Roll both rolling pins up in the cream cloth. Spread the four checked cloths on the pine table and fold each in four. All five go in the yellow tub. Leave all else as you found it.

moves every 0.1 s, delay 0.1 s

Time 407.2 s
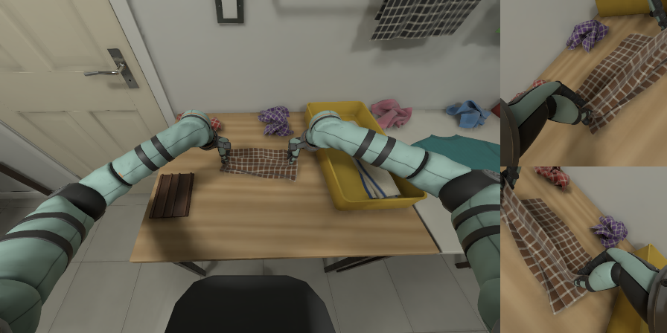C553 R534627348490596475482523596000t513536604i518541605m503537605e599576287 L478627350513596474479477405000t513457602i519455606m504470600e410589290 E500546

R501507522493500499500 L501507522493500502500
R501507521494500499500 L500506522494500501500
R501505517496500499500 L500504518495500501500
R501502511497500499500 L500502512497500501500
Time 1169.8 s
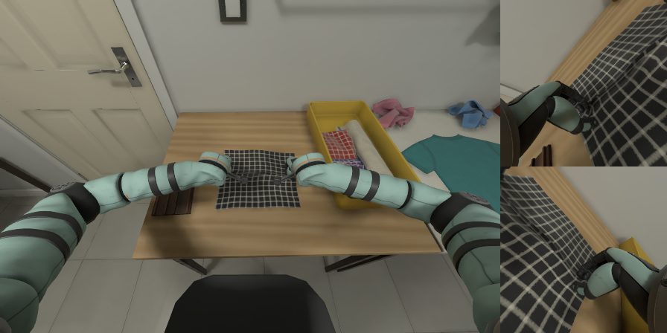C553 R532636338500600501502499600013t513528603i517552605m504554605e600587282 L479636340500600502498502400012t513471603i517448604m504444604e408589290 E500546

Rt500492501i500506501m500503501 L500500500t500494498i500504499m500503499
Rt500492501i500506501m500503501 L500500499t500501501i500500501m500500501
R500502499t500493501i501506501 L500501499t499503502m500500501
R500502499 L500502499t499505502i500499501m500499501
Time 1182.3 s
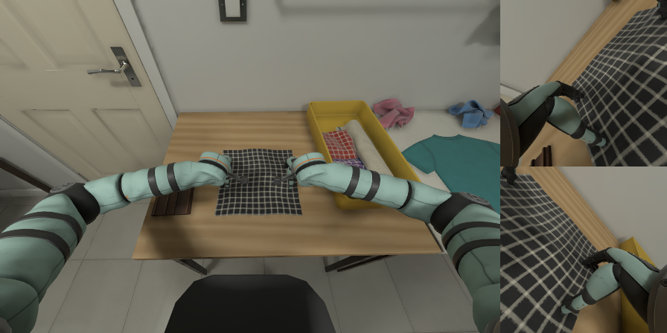C554 R532636337500600501502499600079t513494604i518583605m504588605e600587281 L479636340500600502499502400078t513505604i517415605m503413605e408589289 E500546

Rt500513502i500493501 Lm500502500
Rm500496501
R500501500m500497500 Lt500497500
Rt501504500i500499500m500499500 Lt500498500
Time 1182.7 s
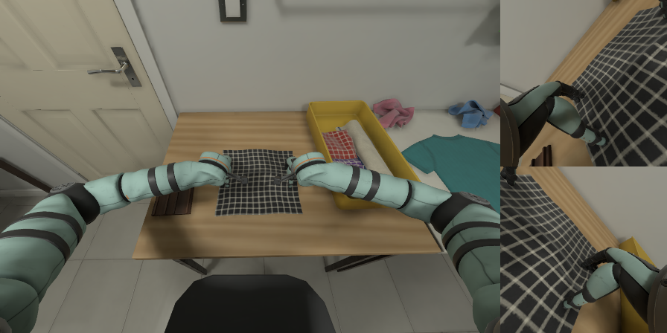C554 R532636337500600500502500600066t512502606i518576606m503583606e600587282 L479636340500600502498502400077t513504605i517415605m503414605e408589290 E500546

Rt501501500i500502500
Rt501499500m500501500
R500499499t501498499i500503499 L499499500
R500495499i500502499 L499495500
R500491499t500502500i500499500m500499500 L500491500t500496501i500502500m500502500
R500487499t500496499i500503499 L500487499t500499501
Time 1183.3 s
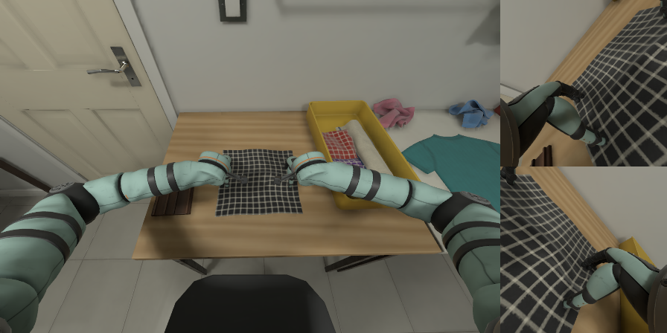C554 R532635337500600500502500600067t513501605i518579606m503583606e600587281 L479636340500600502499502400076t513503604i517415605m503415605e407589289 E500546

R499489499t500499500i500500499m500496500 L500488498t499499500i500504500m500505500
R499494498t500501500i500499500m500500499 L500494497t500495500i500504501m500501500
Rt500512501i500492501m500497500 L500497497t500501499i500503500m500502500
Rt500503500i500497500m500496500 Lt500498499i500504500m500505500
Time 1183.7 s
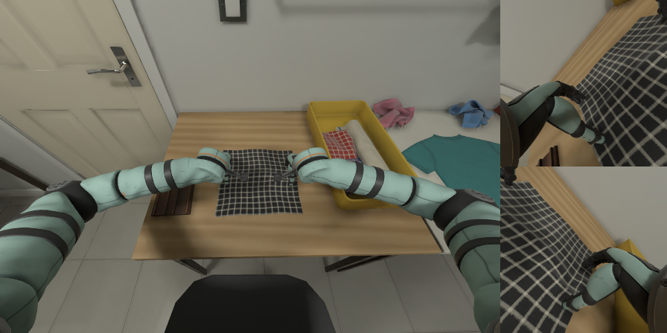C554 R532632337500600501502499600067t513500605i518579605m504581605e600585282 L479632339500600503498503400069t513501605i517419605m503418605e407588290 E500546

Rt500501499i500497499m500495500 L499499498t500497500i500504500
Rt500499499i500499499m500495500 L499499497i500505500m500505500
Rt500501499i500495500m500495500 L500498496t500495500i500505500m500505500
Rt500504500m500495500 Lm500505500
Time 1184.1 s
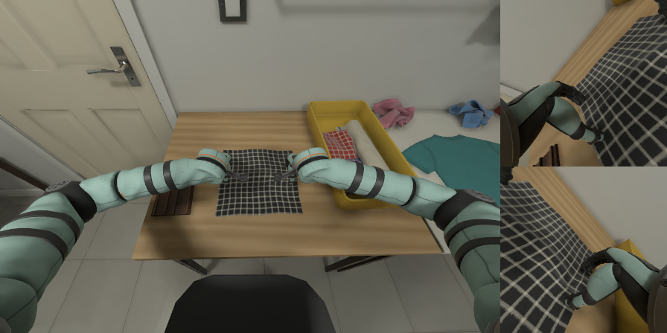C554 R532632337500600501502499600058t513504605i518574605m504576605e600585282 L479632338501600503499503400062t513498605i517424605m504423605e407588289 E500546

R500498499t500505500i500494500m500495500 L500498497t500497500i500504500m500505500
Rt500505500m500495500 Lt499496500i500505500m500505500
Rt500504500i500495500m500495500 L499499497t500496500m500505500
Rt500504500i500496500m500495500 L499499496t500496500i500505500m500505500
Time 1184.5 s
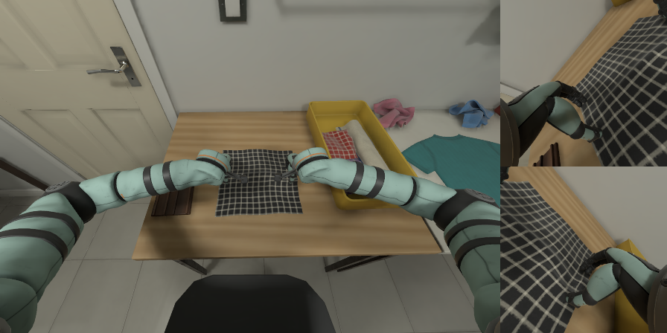C554 R532631337500600501502499600048t513509605i518568605m504570605e600585282 L479632338500600503499503400052t513494605i517429605m504429605e407588289 E500546

R499499499t500504500i500496500m500495500 L500499497t500496500i500505500m500505500
R499501499t500504500i500497500m500495500 L500500498t500496500i500505500m500505500
R500502499t500504500i500497500m500495500 L500502499t500496500i501505500m500505500
R500502499t500504500 L500502499t500496500m500504500
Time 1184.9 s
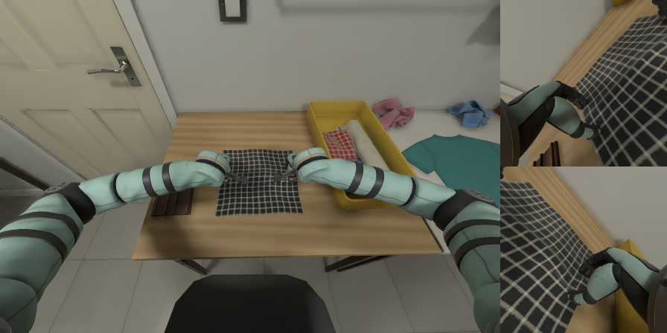C554 R532632337500600501502499600038t513513605i518563605m504564605e600586282 L479632337500600503499503400041t513489605i517435605m504435605e406588289 E500546

R500503499t500507499i500495499m500498499 L500503499t500496500
R500504499t501514497i500491498m500495498 L500504499t500496500i500501500
R500504499t500501500i500499500m500499500 L500505499t500494499i499505499m500502499
R500505499i500503501m500501501 L500505499t500498500i500501500m500501500
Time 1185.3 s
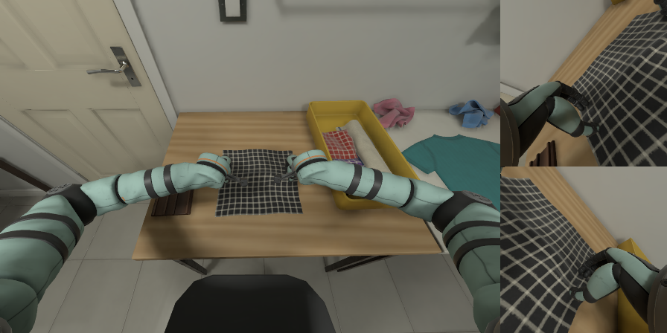C554 R532634337500600500502500600026t513521604i517558604m504560604e600586281 L479634337500600503499503400034t513485605i518438605m504438605e407589288 E500546

R499504499 L500503499
hold
R500499499 Li500499500
Rt500499500
hold
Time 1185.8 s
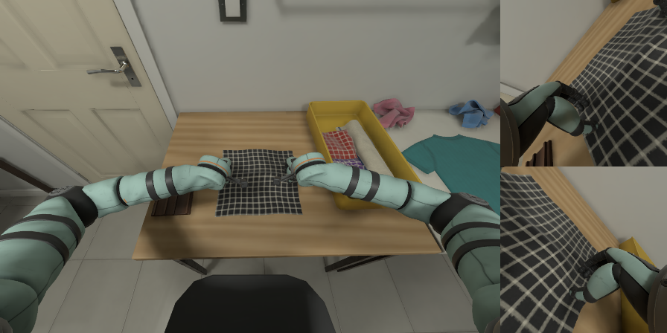C554 R532636337500600501502499600029t513519604i518561605m504561605e600587281 L479636337500600503499503400030t513482605i518439605m504439605e407590288 E500546

R500497499t500499500
R500495499
R500494498
R499496495
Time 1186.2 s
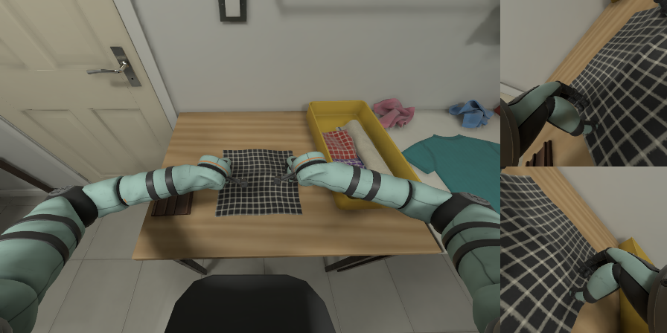C554 R532635337500600501502499600030t513518604i518561605m504561605e600587281 L479636337500600503499503400030t513482605i518439605m504439605e407590288 E500546

R499500495 Lt499501500
R500503497
R500503498 Lt499502500
hold
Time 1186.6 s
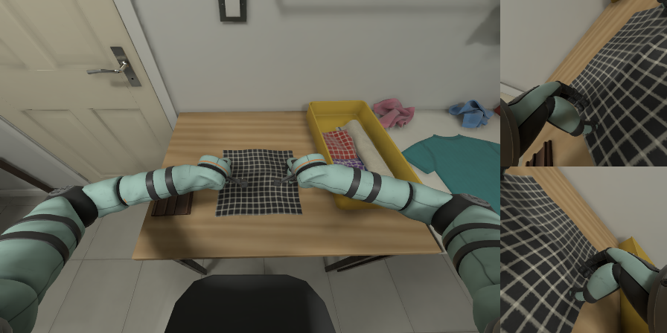C554 R532636336500600501502499600030t513518604i518561605m504561605e600588280 L479636337500600503499503400030t513482605i518439605m504439605e407590288 E500546

hold
Lt500501500
R500500499 L499500499
hold
L500501499
hold
Rt500501500i500499500m500498500 Lt500499500i500502500m500501500
Rt500505499i500496499 Lt501495499i500504499m500502499
Rt501511498i500493499m500496499 Lt501488498i500507499m500504499
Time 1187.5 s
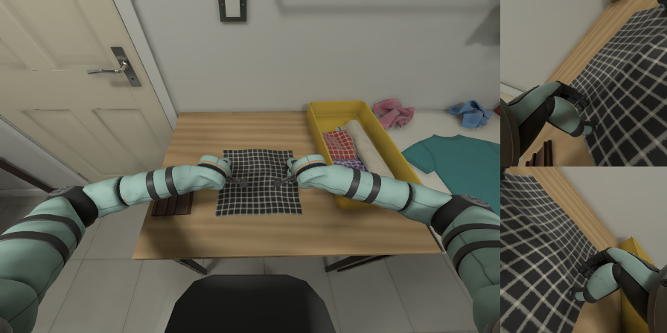C554 R532636336500600501502499600030t513518604i518561605m504561605e600588280 L479636337501600503499503400030t512482604i518439605m504440605e407590288 E500546

Rt501515497i500491498m500495499 L499501500t502484497i499509498m500505499
Rt501514497i500491498m500495499 Lt501484496i499509498m500505499
Rt501510497i500493498m500495499 Lt501487497i500508498m500506499
Rt500503500i500497500 L500500499t500496499i500504499m500504500
